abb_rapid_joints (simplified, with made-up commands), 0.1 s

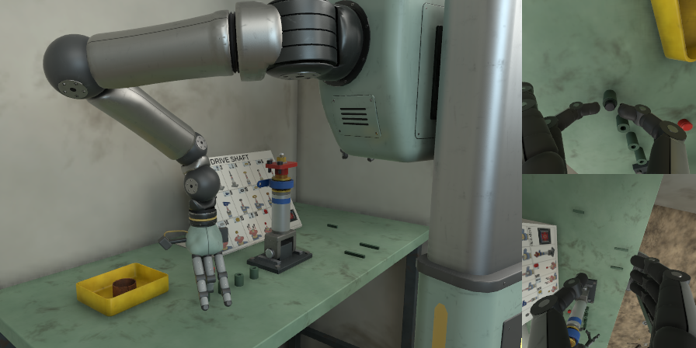R joints 132 53 -133 120 -72 17 -62, 457 -308 279, 0 0 -100, -85 -53 0, 63, tips 0 -41 144, 23 40 146, 0 40 146, -23 39 147. L joints 84 57 -124 124 -58 -22 -41, 343 271 31, -1 -1 -100, 98 -22 -1, 23, tips 0 21 129, 23 -102 129, 0 -20 131, -23 -102 129. Torso joints 749. Base. Camera -437 635 423, 83 -54 -16, -55 -84 0
T_ROB_R: MoveAbsJ [132.3,53.3,-132.6,119.9,-72.1,17.0,-61.5], v10, fine, tool0;
T_ROB_R: g_MoveTo 63.1;
T_ROB_R: Set_thumb [0.0,-41.2,144.5];
T_ROB_R: Set_index [23.0,39.5,146.3];
T_ROB_R: Set_middle [0.0,39.5,146.4];
T_ROB_R: Set_ring [-23.0,39.4,146.6];
T_ROB_L: MoveAbsJ [84.2,56.5,-123.6,123.7,-58.1,-22.5,-41.1], v10, fine, tool0;
T_ROB_L: g_MoveTo 23.2;
T_ROB_L: Set_thumb [0.0,21.3,128.8];
T_ROB_L: Set_index [23.0,-102.3,129.4];
T_ROB_L: Set_middle [0.0,-19.6,131.0];
T_ROB_L: Set_ring [-23.0,-102.5,129.4];
Set_torso [748.7];
Set_base [0.0,0.0,0.0];

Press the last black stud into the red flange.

T_ROB_R: g_MoveTo 63.7;
T_ROB_R: Set_thumb [0.0,-41.7,144.5];
T_ROB_R: Set_index [23.0,39.9,146.4];
T_ROB_R: Set_middle [0.0,39.9,146.5];
T_ROB_R: Set_ring [-23.0,39.8,146.6];
T_ROB_L: MoveAbsJ [84.3,56.7,-123.6,123.8,-58.0,-22.5,-41.2], v10, fine, tool0;
T_ROB_L: g_MoveTo 18.0;
T_ROB_L: Set_thumb [0.0,16.8,128.8];
T_ROB_L: Set_index [23.0,-102.5,129.2];
T_ROB_L: Set_middle [0.0,-16.1,131.0];
T_ROB_L: Set_ring [-23.0,-102.1,129.4];
